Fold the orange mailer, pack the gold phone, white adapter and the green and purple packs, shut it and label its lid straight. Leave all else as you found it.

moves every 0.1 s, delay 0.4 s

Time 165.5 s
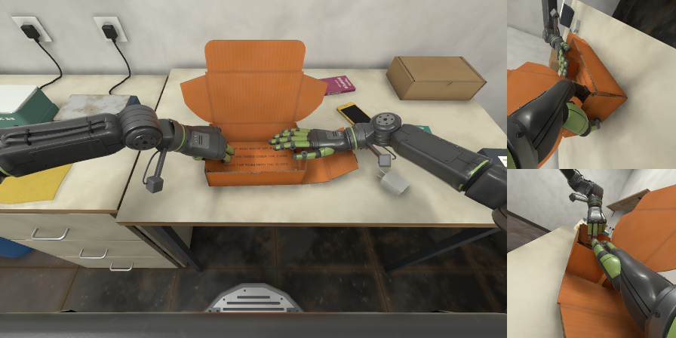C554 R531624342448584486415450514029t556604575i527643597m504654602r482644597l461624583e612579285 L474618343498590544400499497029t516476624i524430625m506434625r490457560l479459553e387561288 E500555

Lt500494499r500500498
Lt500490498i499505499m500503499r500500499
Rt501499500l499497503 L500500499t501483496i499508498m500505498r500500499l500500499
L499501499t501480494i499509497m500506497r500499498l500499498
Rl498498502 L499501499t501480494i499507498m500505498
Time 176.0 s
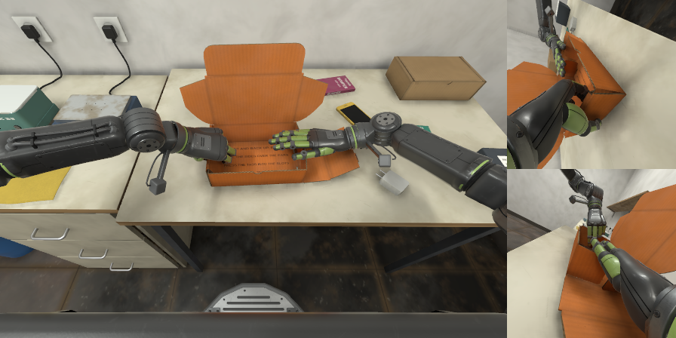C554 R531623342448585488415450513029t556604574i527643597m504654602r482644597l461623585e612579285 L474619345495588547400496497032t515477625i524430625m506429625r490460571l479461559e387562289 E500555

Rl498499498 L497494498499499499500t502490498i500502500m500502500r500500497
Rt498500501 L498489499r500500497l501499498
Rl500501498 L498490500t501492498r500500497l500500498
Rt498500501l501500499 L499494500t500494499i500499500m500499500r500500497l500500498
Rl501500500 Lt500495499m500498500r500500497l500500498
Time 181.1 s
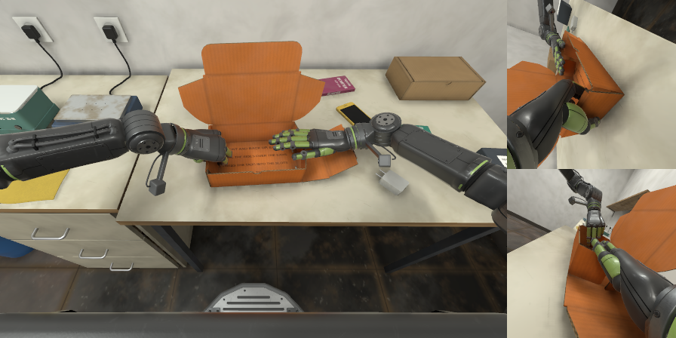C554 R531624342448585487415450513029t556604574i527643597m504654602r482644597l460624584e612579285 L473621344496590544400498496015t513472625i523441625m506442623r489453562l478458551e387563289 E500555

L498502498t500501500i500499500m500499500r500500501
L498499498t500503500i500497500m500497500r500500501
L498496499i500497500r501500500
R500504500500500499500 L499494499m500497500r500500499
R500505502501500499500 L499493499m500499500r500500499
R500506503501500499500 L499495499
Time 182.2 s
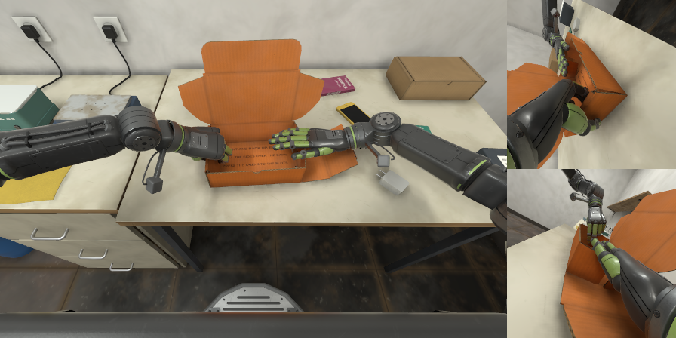C554 R531624344448585490415449512029t556604574i527643597m504654602r482644597l461622585e611579285 L473618344497590544400499496022t514475625i523437625m506439623r489452561l478458551e386562288 E500555

R501507499498500499500t500499502l498498503
Rt499499502l498499502
hold
Rl498499502
hold
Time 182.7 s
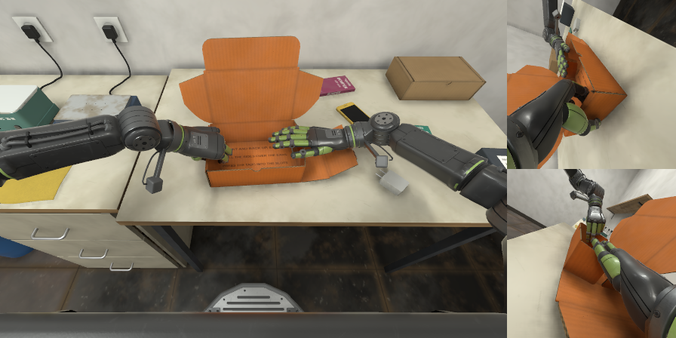C554 R531624345448585493415449510029t555604574i527643597m504654602r482644597l461622585e610580286 L473618344498590544400499496022t514475625i523437624m506439623r489452561l478458551e386562288 E500555

Rl498497503
R500509498l498497504 L499500500i499503499
hold
Rt499500500l498497503
Rl499499501
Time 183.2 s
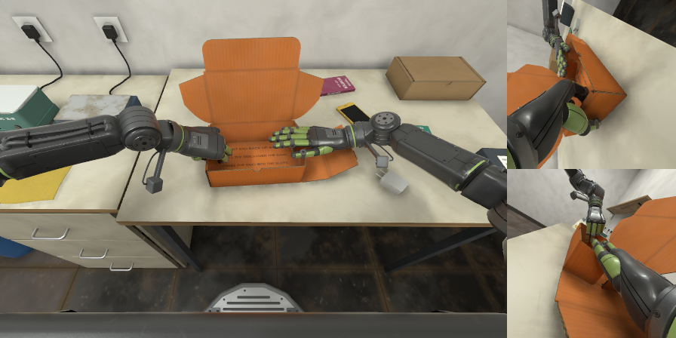C554 R531624346448585494415448509029t554604575i527643597m504654602r482644597l460624584e611580285 L473619344498590544400499496022t514475625i523437624m506439623r489452561l478458551e386562288 E500555

Rl499498501 Li500503500
Rt502499501
L499499500500499500500t501503500i500497501m500494501r500503502l500501501
R500507497496500499500t502499501l499497502 L500500499t501502500i500494501m500493502r501505503l501502505
R501507496t499499501l499499501 L500500497500499500500t501501500i501493501m500493502r501504502l500501504
R501506496496500499500t500499501 L500502496500499500500i501494500r501505503l501502504
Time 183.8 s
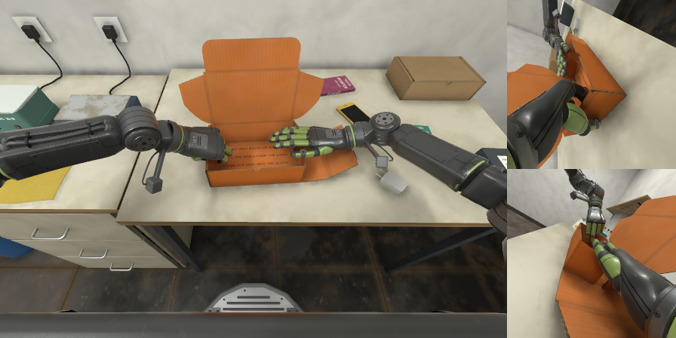C554 R531624345448585494415448510028t553605574i527643597m504654602r482644597l460623585e611580285 L473619344498590544400499496022t514475625i523438624m506439623r489452561l478458551e386562288 E500555

R500506496t499499502l499500500 L499504497i501496500r501504502l501502503
Rt503498502l500500501 L499506497m500499500r500505503l501501503
L498509497499499500500r500503502
L498512497r500503503
Rl500497504 L497514497l500500501
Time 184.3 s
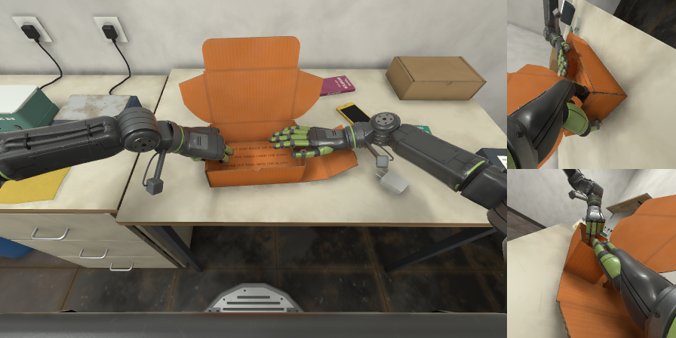C554 R531624345448585491415449511029t554604574i527643597m504654602r482644597l459623584e611580285 L473618343497590544400499494031t515477625i524430625m506431625r490458564l479461556e386562287 E500555

Rl500496505 L496516498r501502504
Rl500495506 L494514499t501498500i500501500l500500501
Rt501499500 L493512499i500502500
Rl500496504 Lt501496499
Lt501496499
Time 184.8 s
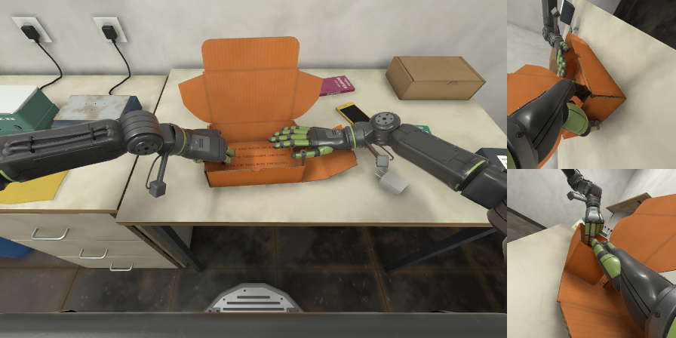C554 R531624345448585491415449511030t556603575i527643597m504654602r482644597l460625583e610580285 L473620343497590544400499494034t514478625i524428625m506430625r490460565l479461558e386563288 E500555

Rt503499500 Lt501496499
Lt501495499
Rt498501501l500499502
Rt501499501 L495504500t501498499i500497500m500497500
Rt498500501 L495497501499500497500
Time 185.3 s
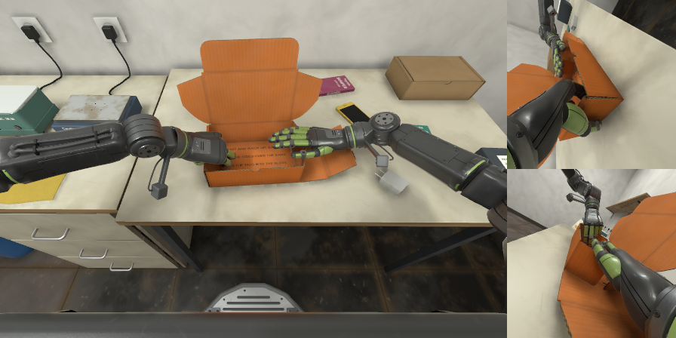C554 R531624345448585491415449511030t555603574i527643597m504654602r482644597l460621587e610580285 L473622343496590544400498494033t515478624i524430625m506430625r490460566l479461559e386564288 E500555

Rt495501501 L496490502500500494500i500498500
Rt496501501l499498502 L496485503500499492500t501497500
L497484501500500490500r500501499
Rt496501501 L497488500500500489500r500500499
L497493499501500488500e490498487
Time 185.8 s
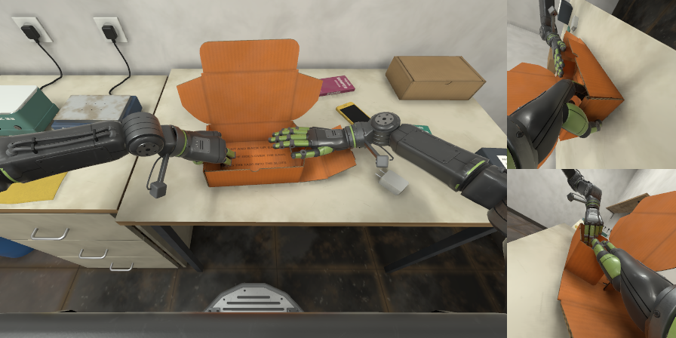C554 R531624345448585492415449511029t554604574i527643597m504654602r482644597l461623586e611580285 L473620343498590544400500494037t515479624i524428625m506428625r490461569l479461559e386563287 E500555

L496497499501500487500r500499499
Rt498500501 L496501500500500489500r500499499
Rt499499501l498499501 L498506500500500494500t499499500i500501500r499498498
L500507500t499501500r500499499
Rt501499501 L501508500i499502499
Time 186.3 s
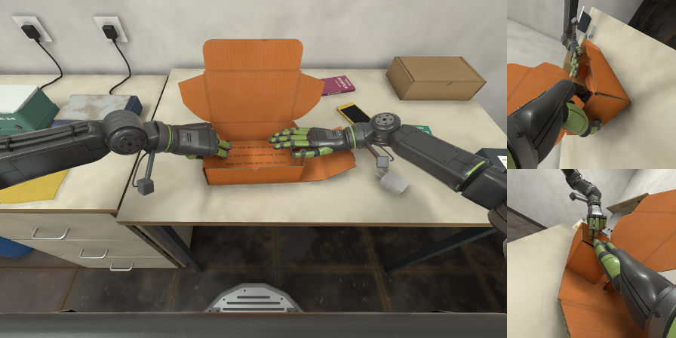C554 R531624344448585491415449511028t551605574i527643597m504654602r482644597l461622586e611580285 L472615344513588545402518494035t516477624i524427626m506427625r491462568l479461559e382562283 E500555

Rt500499502 L501509500t500502500
L500511499r500500501
L500513499t500501500i500501500
hold
Rl500499501 Lr500500503
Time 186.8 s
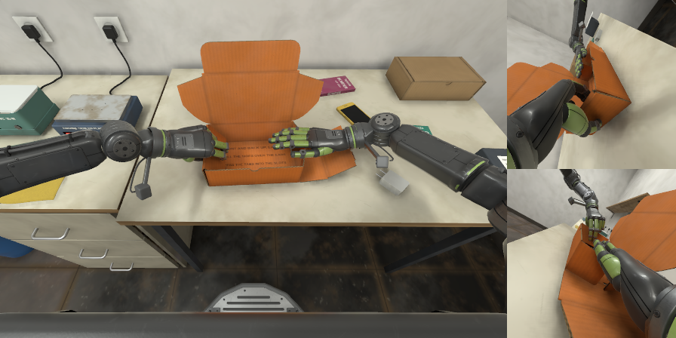C554 R531624345448585491415449511028t551605574i527643597m504654602r482644597l460623585e611580285 L472617344521587546404526494035t515478624i523428625m506427625r490460565l479461559e381564280 E500555

Lr500501504
Rt500500501 Lt500499500r500501505
Li501500500
Li501500501r500502505
Rt500499501 Li500499500r500501505
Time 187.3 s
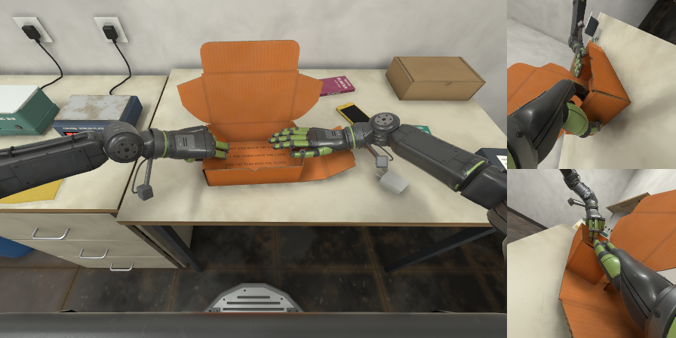C554 R531624345448585491415449511028t550605575i527643597m504654602r482644597l460623585e611580286 L472617345520586547404526495037t515479624i523428625m506427625r490459563l479461559e381564280 E500555

Rl500498502 Lr500501505
Rt501499501 Lr500501505
Rt499500501
Rt498500501 Lr500502506
Rt499500501 Lt500497500i500501500m500502500r500502505
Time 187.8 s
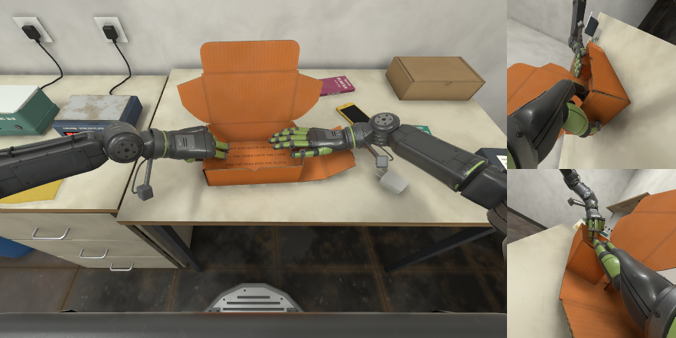C554 R531625345448585491415449511028t551605574i527643597m504654602r482644597l460623585e611580286 L472617345520586547404526495037t515479624i524428625m506427625r490459564l479461559e381564280 E500555

Rt500499501 L499509500498500501500t500495500i500504500m500505500r500501502
Rt500499501 L499507502498501502500t501500500r500500501
Rt500499501 L499506502498501503500t500501500i500499500m500505500
Rt501499501 L498506502498500504500m500505500
Rt501499501l499499501 L497506501498500505500m500505500
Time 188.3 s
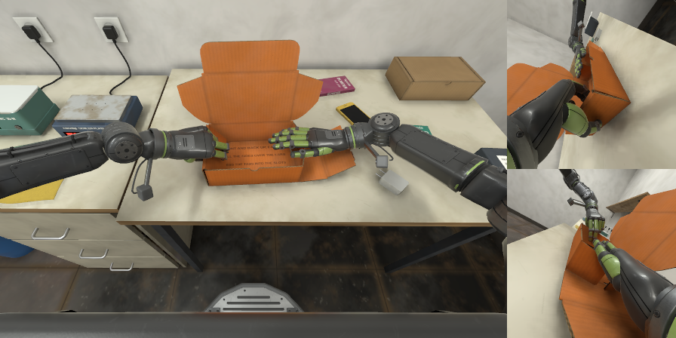C554 R531625345448585491415449512028t551605574i527643597m504654602r482644597l460622586e611580286 L472617345520586547404526495036t515479624i524428625m506428625r490460565l479461559e381564280 E500555

R501506499t500499501 L497506501498500505500t501489498i500506499m500504498r500500501
L497505501498500505500t502475493i499513497m500510495r500500499l501499498
L496505501498500505500t504464486i498519495m499515492r500499497l501500497
Rt501499502 L497505501499500505500m499514493l501500497
L499504499499500505500t502470487i499511497m499512495r500499498l501500498
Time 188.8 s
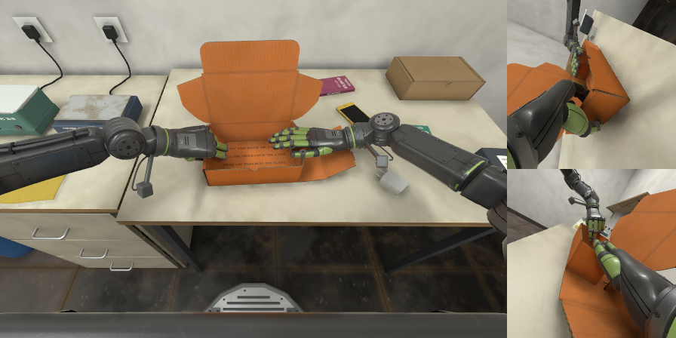C554 R531625345448585491415449512028t551605574i527643597m504654602r482644597l460622585e611580286 L471618345515588546402519495033t515479624i524427625m506434626r490460564l479461559e382563282 E500555

Rl500499502 L500503499m500511497r500499498l501500498
Rt499499502 Lt501472488i499510498m500511497r500499498l500500498
Lt502471487i499509498m499511497r500500498l500500498
Lt502470486i499510497m499512496r500500498l500500498
Rl499499502 Lt502469486i498511496m499513495l500499498
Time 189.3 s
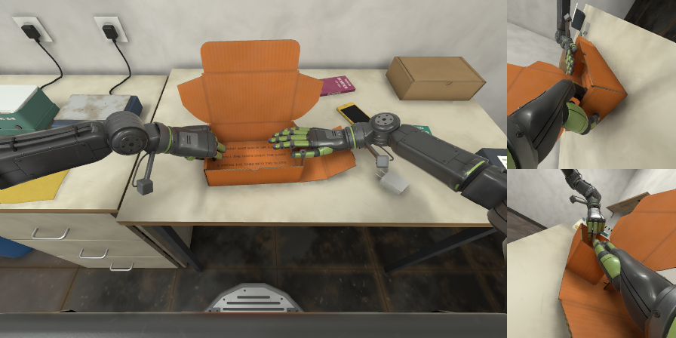C554 R531625344448585491415449512028t552605574i527643597m504654602r482644597l460622585e611580285 L470618345507589545401510495007t517465622i522443622m506443621r490457561l479461556e383562283 E500555

Rt500500501 Lr500500498l500499498
Rl499499501 L501503500499499501500i498511495
Rl499498503
Rt499500500 Lr500501499l500499499
Rt499500500
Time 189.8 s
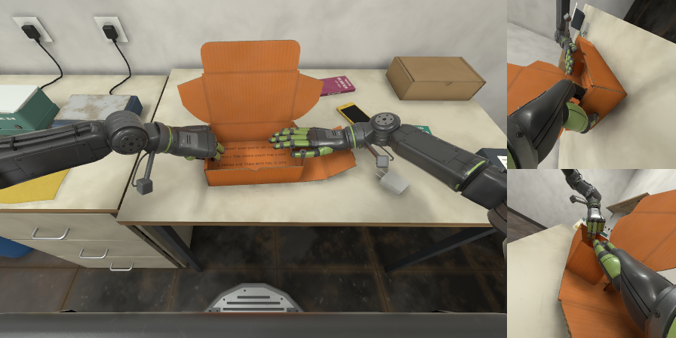C554 R531624345448585491415449511029t551605575i527643597m504654602r482644597l460624584e611580285 L470618345507589545401511495004t516464623i522445623m507445623r490456558l479460553e383562283 E500555

L501505500500500501500t501474488i498509496m498510496l500499499
Rt499500500l499499501 L501508499500500502500t501477490i499507497m498509497r500500499
Rt498500500 L501510500499500503500t500479491m499508497l500499500
L501512500498500504500t501481492i499506497m500507497
Rt499500501l499499501 L501514500498500504500t502481493i499504499m500508496
L500516500498500504500
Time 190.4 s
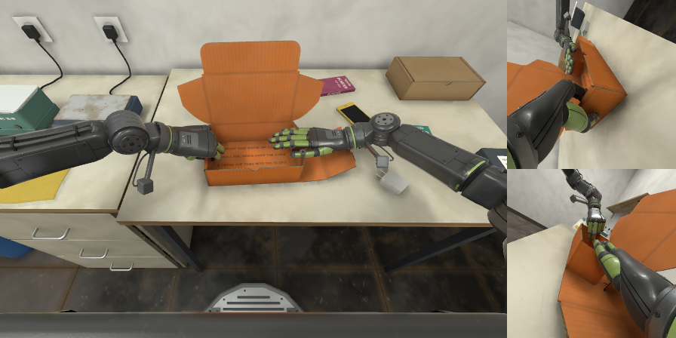C554 R531624345448585491415449511028t551605574i527643597m504654602r482644597l460623585e611580286 L470618345506589545401510495004t516464623i522446623m506445623r490457556l478459551e383562284 E500555

Rl499498501 L500516500498500504500t502482494
Rl500498502
Rl500497502 Lt502483494m500507497
Rl500497503
Rl500497503
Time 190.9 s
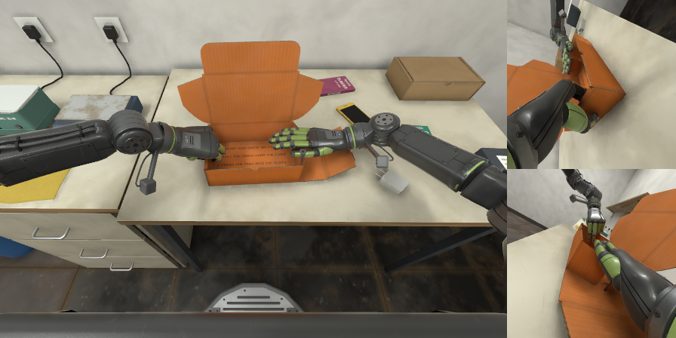C554 R531625345448585491415449511027t549606574i527643597m504654602r482644597l460624584e611580286 L470619345502589545400505495004t515464623i522445623m506445623r490456555l478458551e384562285 E500555

R499497500l500498502 L500510500
R498485500t501499501l501498502 L500502500t502485495i500503499m499506498
R501470501499500499500t501499501 L500500500t501493498i500502499m499503499
R508458502500500498500t506499500l501501499e512476499 Lt500501500i500500499m500500499r500500499
R522460500502500495500t506499500l500502499 Lt500503500i500498500m501498500r500500499
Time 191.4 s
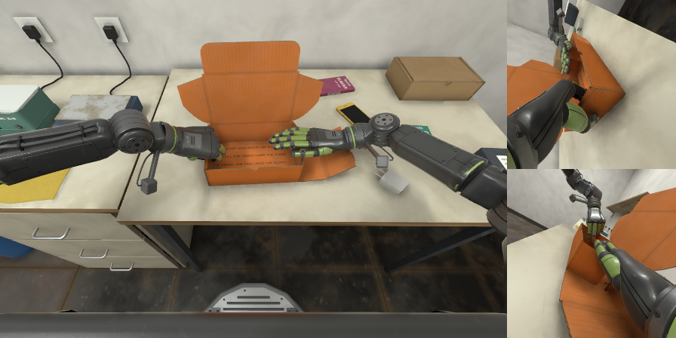C554 R531625345448585490415449512027t549606574i527643597m504654602r482644597l460621587e611580286 L470619345501589545400504495004t515464623i522445623m507445623r490456555l478458551e384562286 E500555

R538470500503500492500 Lt500504500i500496500m501496500
R548479501503500490500l500502499 Lt500511501i500487502m500486501r500500503l500501501
R551482502503500489500l500502498 Lt500511501i501487502m500485501r500501504l501502505
R551482502504500488500t501500500e512479490 Lt500508501m499489501r500502507l501501503
R551483503504500488500e510480491 L499500499r500503510l501502505
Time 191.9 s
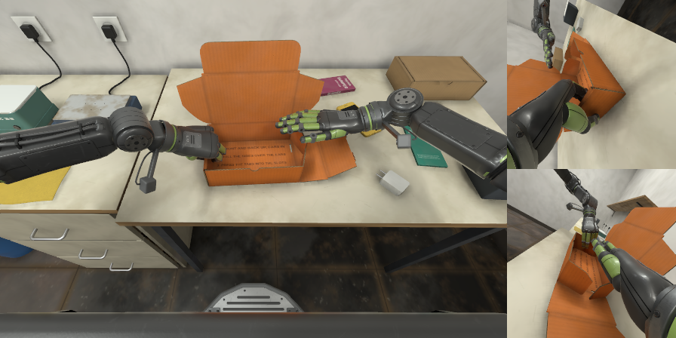C554 R537609344453588491412454511029t555604575i527643597m504654602r482644597l461621587e616571284 L470619344500590544400503495009t515467623i523443623m507443624r490457555l478458551e384562285 E500555

R551483502504500488500e508484492 Lr500502510l500500503
R551484502504500488500t498501500e507486492 Li500499500r500500509l500500503
R536488502502500491500t496501500 Lr500500508l501500502e501498502
R515495501 Lr500499508
R502499500500500499500t500500499
